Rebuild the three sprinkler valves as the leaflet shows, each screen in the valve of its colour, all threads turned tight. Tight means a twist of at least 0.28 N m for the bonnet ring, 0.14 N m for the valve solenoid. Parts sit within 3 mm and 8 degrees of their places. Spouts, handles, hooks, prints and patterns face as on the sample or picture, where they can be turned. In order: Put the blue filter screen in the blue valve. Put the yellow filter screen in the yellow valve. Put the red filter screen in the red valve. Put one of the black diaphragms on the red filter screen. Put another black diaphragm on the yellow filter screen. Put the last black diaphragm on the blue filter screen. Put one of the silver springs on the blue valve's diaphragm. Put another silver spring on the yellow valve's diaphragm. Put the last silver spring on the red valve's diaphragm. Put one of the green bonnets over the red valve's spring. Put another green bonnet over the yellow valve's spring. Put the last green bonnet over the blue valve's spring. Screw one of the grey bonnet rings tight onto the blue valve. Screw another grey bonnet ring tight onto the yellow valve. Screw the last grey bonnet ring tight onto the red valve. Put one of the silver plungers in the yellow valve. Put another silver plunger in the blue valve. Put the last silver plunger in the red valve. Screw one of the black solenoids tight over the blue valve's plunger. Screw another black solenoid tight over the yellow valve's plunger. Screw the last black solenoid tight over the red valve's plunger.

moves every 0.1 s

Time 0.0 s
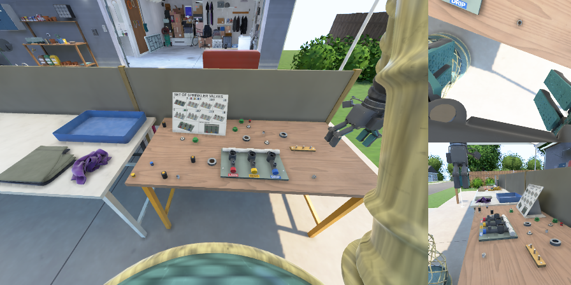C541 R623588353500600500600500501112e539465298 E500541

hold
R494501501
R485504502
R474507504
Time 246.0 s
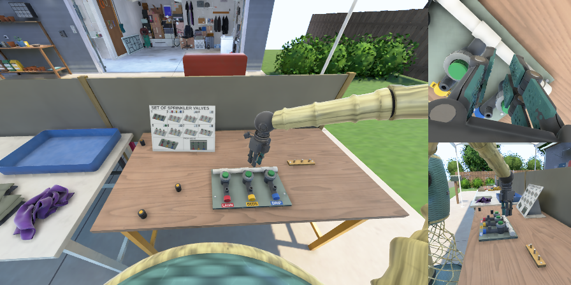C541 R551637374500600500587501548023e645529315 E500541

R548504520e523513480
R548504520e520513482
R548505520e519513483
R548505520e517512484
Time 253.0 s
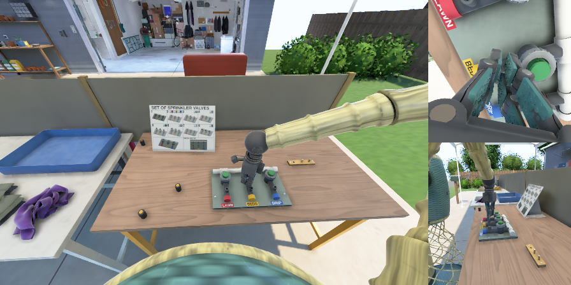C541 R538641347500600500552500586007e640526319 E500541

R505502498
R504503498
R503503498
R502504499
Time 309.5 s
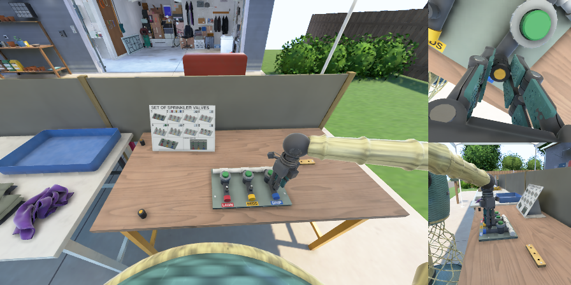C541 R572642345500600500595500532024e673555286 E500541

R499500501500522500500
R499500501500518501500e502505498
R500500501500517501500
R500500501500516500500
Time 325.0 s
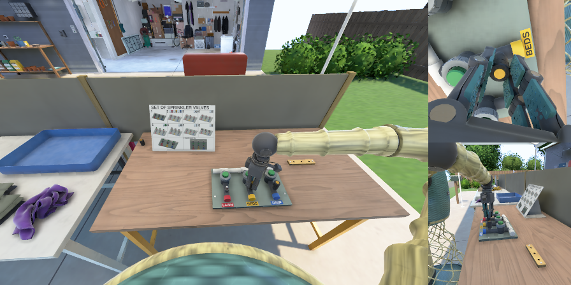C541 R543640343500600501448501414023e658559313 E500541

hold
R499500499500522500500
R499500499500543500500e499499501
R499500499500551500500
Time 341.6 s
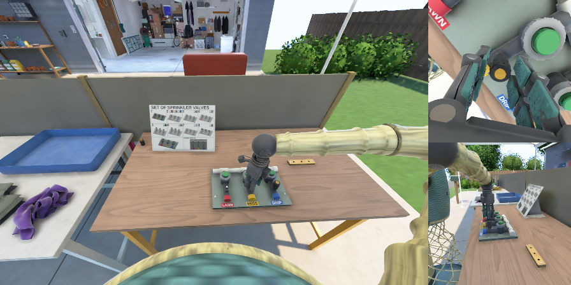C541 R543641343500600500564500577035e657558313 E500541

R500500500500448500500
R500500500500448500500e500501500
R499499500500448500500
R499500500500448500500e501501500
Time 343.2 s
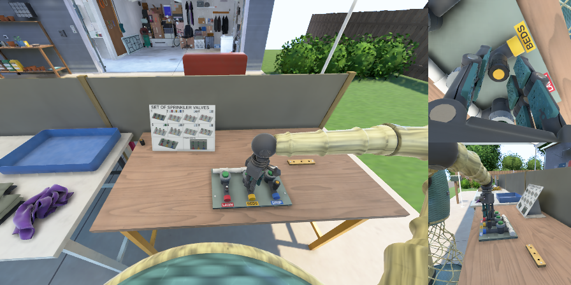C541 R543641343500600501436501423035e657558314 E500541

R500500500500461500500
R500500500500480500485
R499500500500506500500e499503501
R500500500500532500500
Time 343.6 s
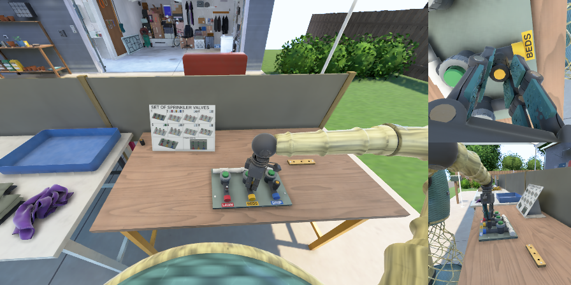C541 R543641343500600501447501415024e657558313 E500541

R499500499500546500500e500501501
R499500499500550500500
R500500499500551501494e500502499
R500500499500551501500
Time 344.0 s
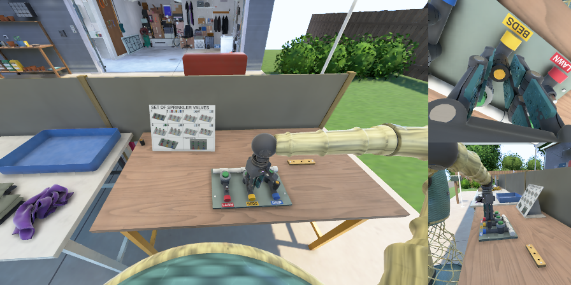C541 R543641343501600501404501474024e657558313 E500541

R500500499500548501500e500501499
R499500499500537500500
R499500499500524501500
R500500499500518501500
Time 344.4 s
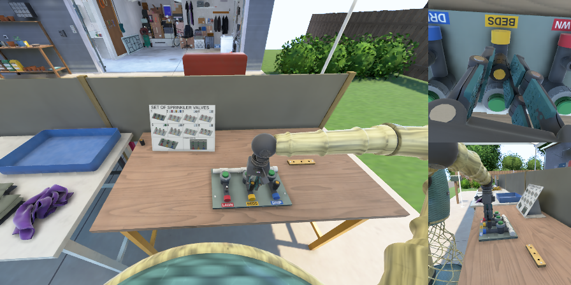C541 R543641343501600501402500519024e657557314 E500541

R500500499500517500500e500503500
R500500499500517500500
R500500499500517501500
R499500499500525501500
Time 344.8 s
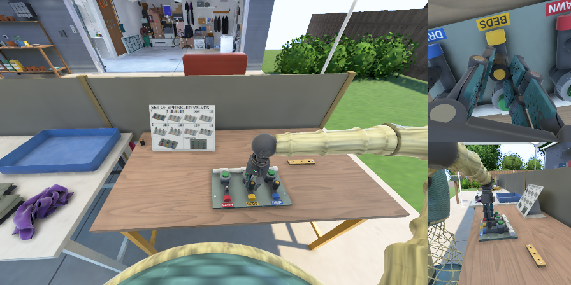C541 R543641344501600501412500548024e657558314 E500541

R500500499500538501500e500501499
R500500499500547501500
R500500499500550501500e502502498
R500500499500550500500
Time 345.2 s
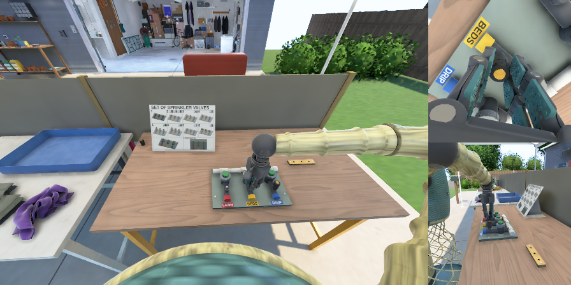C541 R543641344500600500454500589024e657558314 E500541

R500500499500551500500e500501500
R499500499500551500500
R500500499500550500500e500502500
R500500499500550501500
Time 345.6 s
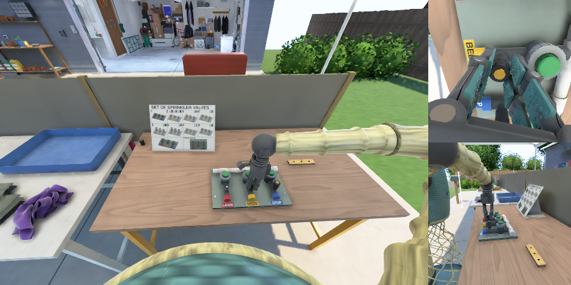C541 R543641344501600500528500596024e657557314 E500541

R500500499501550500500e502502499
R500500499500551500500
R500500499500551500500e500500500
R499500499500550500500
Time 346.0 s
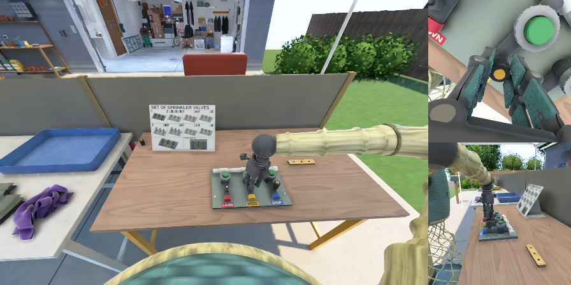C541 R543641344500600500591500542024e657558313 E500541

R500500499500545500500e500501500
R500500499500532500500
R500500499500522500500
R500500499500518500500
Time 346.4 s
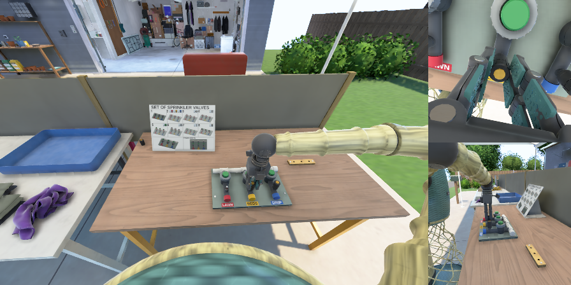C541 R543641344500600500600500497024e657557314 E500541

R500500499500517500500
R500500499500517500500e500502500
R500500499500516500500
R500500499500516500500
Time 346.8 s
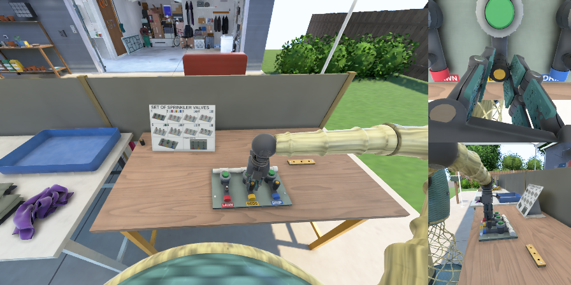C541 R543641344500600500596500473024e657557314 E500541

R499500499500517500500
R500500499500517500500e500502500
R500500499500517500500
R500500499500517500500
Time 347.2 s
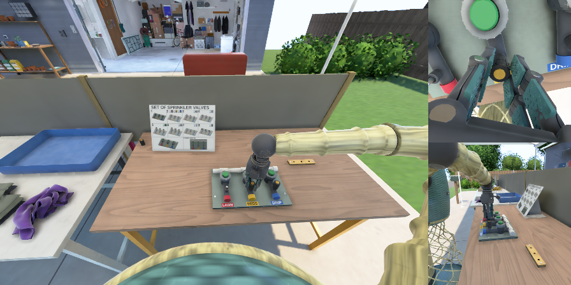C541 R543641344500600500588500452024e657557314 E500541

R500500499500517500500
R500500499500522500500e502502499
R500500499500535500500
R500500499500545500500e500501500
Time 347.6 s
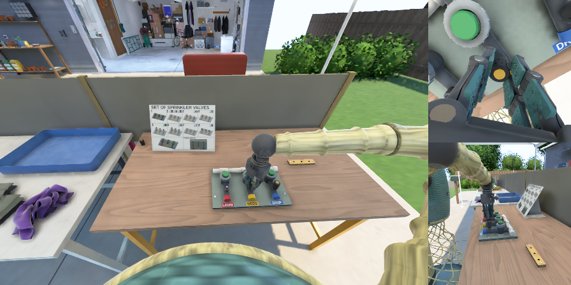C541 R543641344500600500564500423024e657557314 E500541

R499500499500549500500
R499500499500548500500e501501500
R500500499500532500500
hold
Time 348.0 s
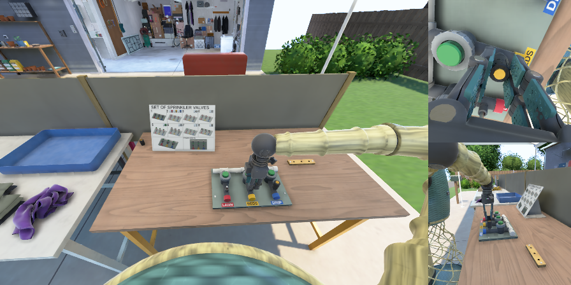C541 R543641344500600500504500400024e657557314 E500541

R500500499500502500500
hold
R499500499501500500510
R499500499501498500500
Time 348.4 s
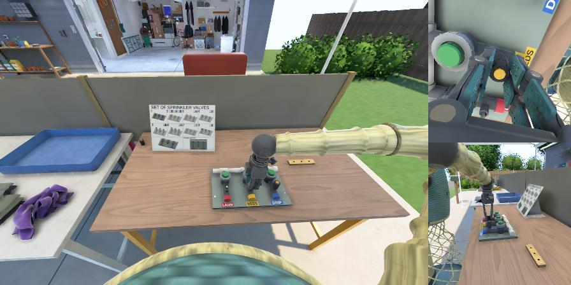C541 R543641344500600500504500400024e657557314 E500541

R499500499500494500500
R500500499500477500500
R500500499500459500500e501502499
R500500500500450500500
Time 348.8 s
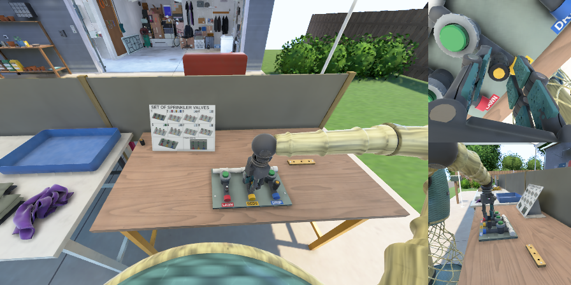C541 R543641343500600500536500407034e657557314 E500541

R500500500500448500500e500502500
R499499500500448500500
R499500500500449500500e501502500
R500500500500449500500
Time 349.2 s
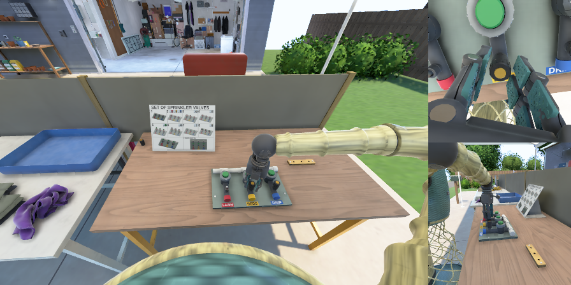C541 R543641343500600500595500468034e657558314 E500541

R500500500500448500500e499500500
R500500500500448500500e500502500
R500500500500448499500
R500500500500449499500e500500501
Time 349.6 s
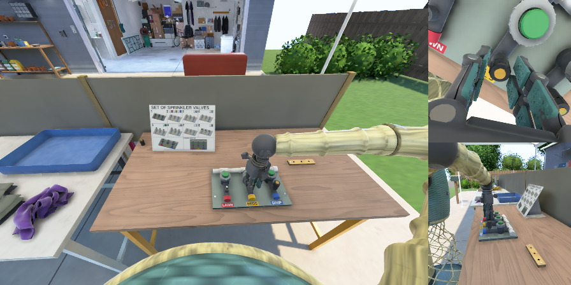C541 R543641343501600500589499545034e657557314 E500541

R499500500500449500500
R500500500500448500500e502502499
R500499500500448500500
R500500500500448500500e499499500
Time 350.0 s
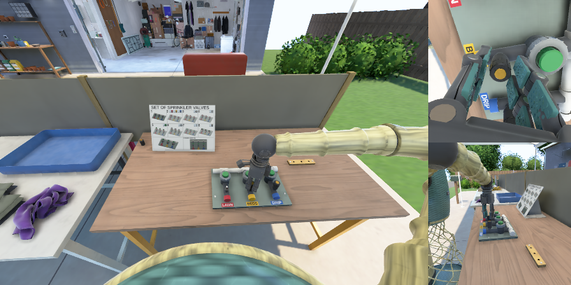C541 R543641343500600500532500595034e657558314 E500541

R499500500500449500500e500501500
R500500500500449500500
R500500500500448500500e500501500
R500500500500448500500
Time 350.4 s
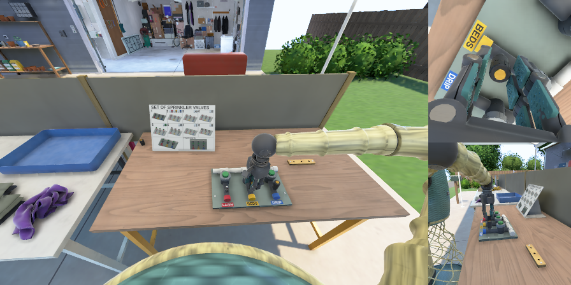C541 R543641343500600500465500593034e657558314 E500541

R500500500500448500500e500501500
R500499500500449500500
R500500500500449500500e500501500
R499500500501448500500
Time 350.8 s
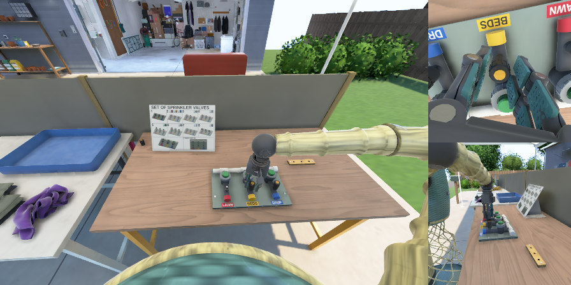C541 R543641343500600500405500532034e657558314 E500541

R499500500500448500500e499502501
R500499499500448500500
R500500500500448500500e502501499
R500500500500449500500
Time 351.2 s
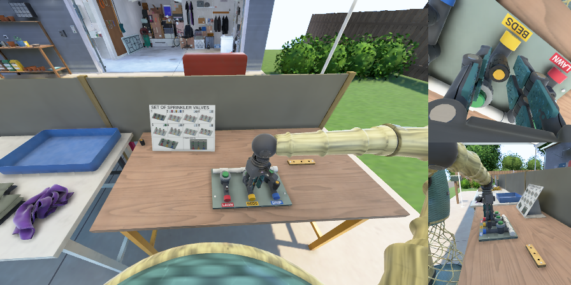C541 R543641343500600500410500456034e657558313 E500541

R500500500500449500500e500502500
R500500500500448500500
R500500500500459500500e500501500
R499500500500478500500
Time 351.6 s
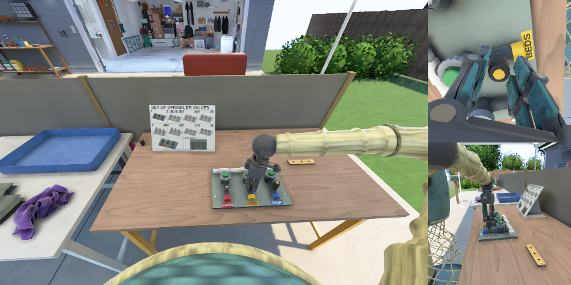C541 R543641343500600500456500410034e657558313 E500541

R499500500500504500483
R500500500500531500500e500500500
R500500499500546500500
R500500499500551500500e500501500
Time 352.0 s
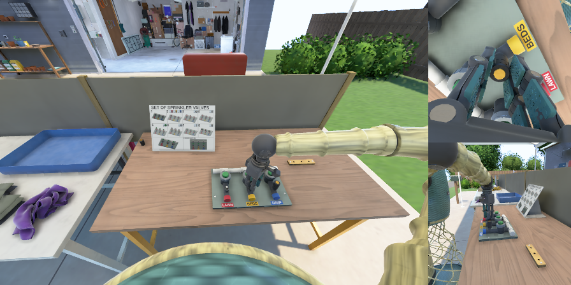C541 R543642344500600500420500440024e657558313 E500541

R500500499500552500500
R500500499500552500500e500501500
R500500499500551500490
R500500499500552500500e500501500
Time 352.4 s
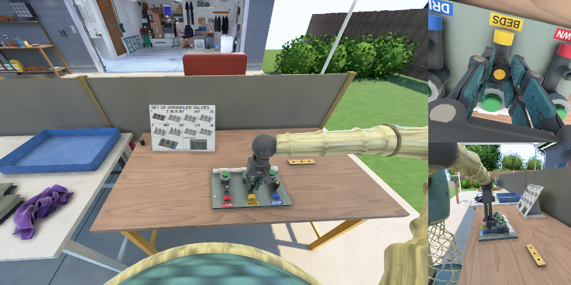C541 R543641344500600501401500514023e657558313 E500541

R499500499500552500500
R499500499500552500500e500502501
R499500499500551500500
R499500499500551501500
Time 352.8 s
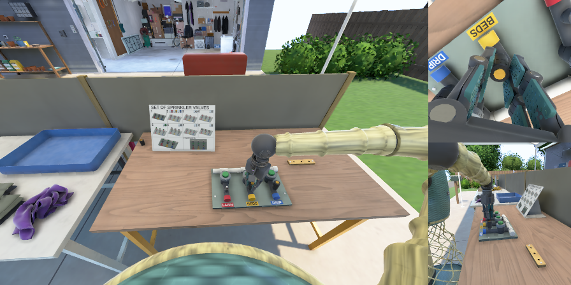C541 R543641344501600500440500580023e657558314 E500541

R499500499500551501500e501501499
R499500499500551501500
R499500499500552501500e501502499
R499500499500552501500
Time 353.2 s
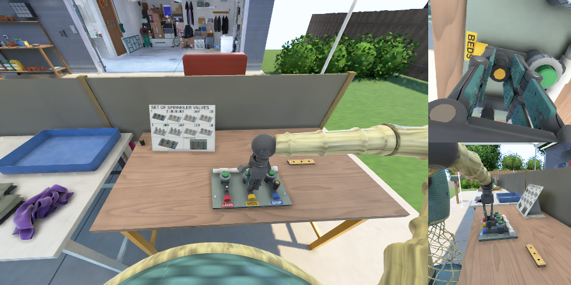C541 R543641344501600500504500600023e657558314 E500541

R499500499500552501500e500500499
R499500499500551500500e501502500
R499500499500551500500
R499500499501551500500e501502500
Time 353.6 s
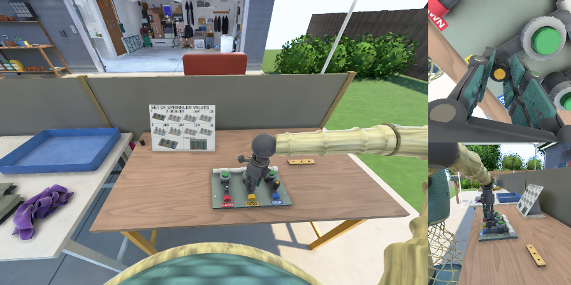C541 R543641343501600500579500561023e657557314 E500541

R499500499501552500500
R499500499501552500500
R499500499500551500500e501501500
R499500499500551500500
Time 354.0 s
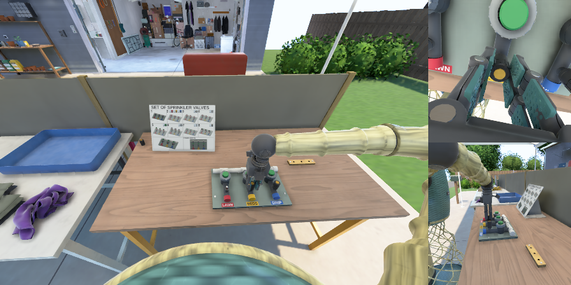C541 R543642343500600500599500488023e657558314 E500541

R500500499500552500500e502502499
R500500499500551500500
R500500499500543500500
R500500499500530500500e500501500
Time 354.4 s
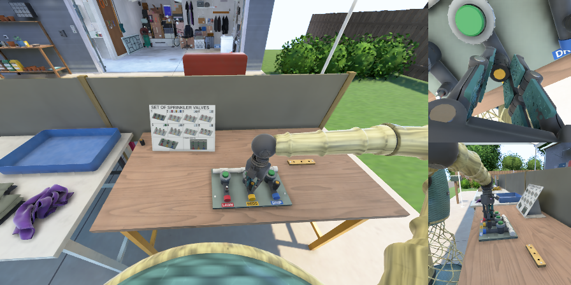C541 R543642343500600500573500431023e657557314 E500541

R500500499500520500500
R500500499501516500500
R500500499501515500500
R500500499500516500500
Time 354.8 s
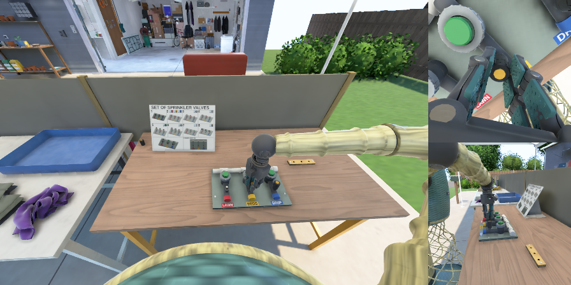C541 R543642343500600500549500413023e657558314 E500541

R500500499500516500500e502502499
R500500499500516500500
R500500499500514500500
R500500499500510500500
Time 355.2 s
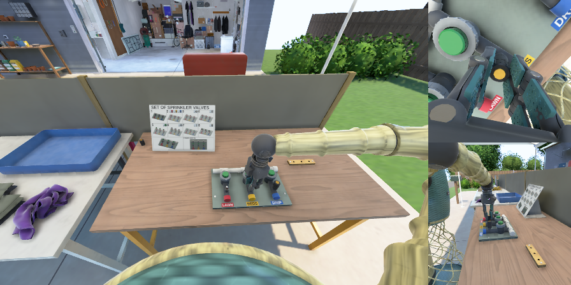C541 R543642344500600500531500405023e657558314 E500541

R500500500500497500500
R500500500500493500500
hold
hold
hold
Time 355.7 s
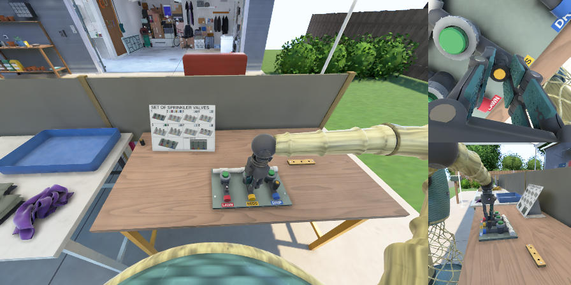C541 R543642344500600500533500406023e657557314 E500541

R500500500500503500500
R500500500500507500500
R500500500500506500500
R500500500500503500500
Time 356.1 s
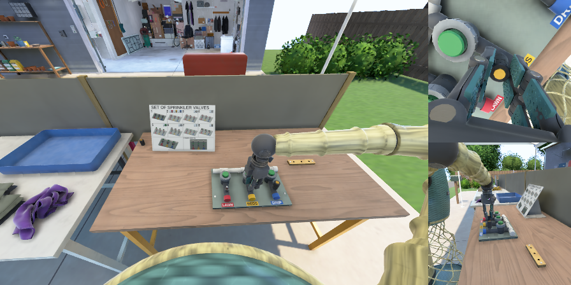C541 R543642344500600500527500404023e657557314 E500541

hold
hold
R500500500500501500511
hold
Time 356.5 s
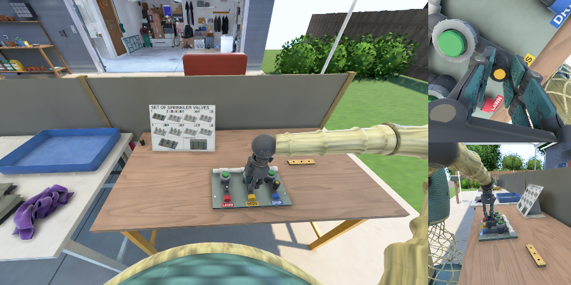C541 R543642344500600500527500404028e657557314 E500541

hold
hold
R499495500
R499486500e503498497
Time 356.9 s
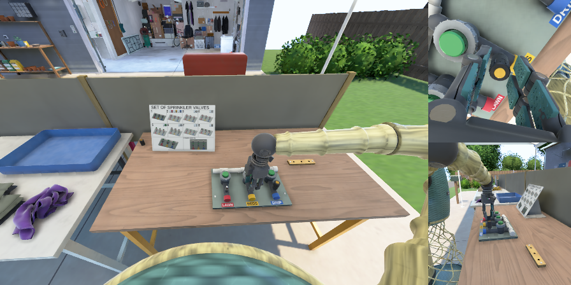C541 R543641344500600500526500404034e657557314 E500541

R500478499
R500475499
R500477500
R499485501
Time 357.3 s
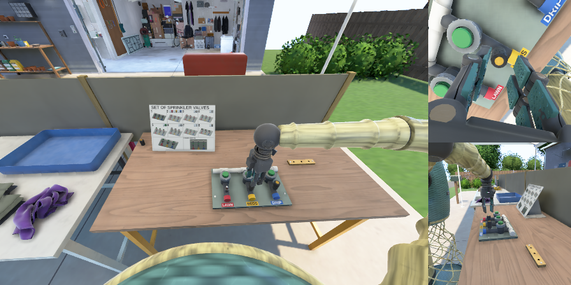C541 R543630343500600500526500403034e658553311 E500541

R499493500
R500498500
hold
hold
B500500501
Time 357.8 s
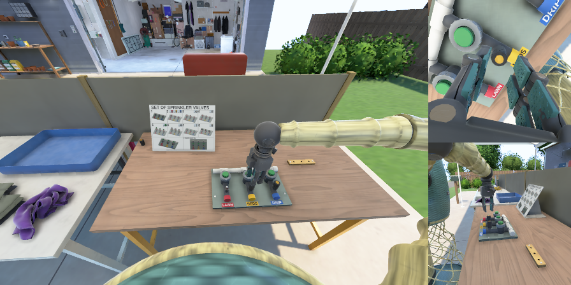C541 R543629343500600500526500404034e657552311 E500541

B500500507
B501500520
R499500501 B502500534
R498500502 B503500546
